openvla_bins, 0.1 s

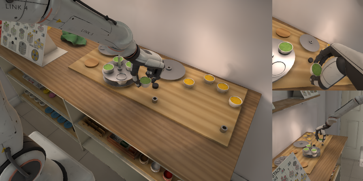R 41 -44 835, 0 71 70, 85 -37 38, 46, tips 22 32 176, 34 98 178, 9 99 177, -14 60 79, -31 59 72. Base. Camera 1514, 1 -71 -70

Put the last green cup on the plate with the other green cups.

113 119 133 128 138 138 58 128 128 128 128 128 128 128 128 128 128 128 128 128 128 128 128 128 128
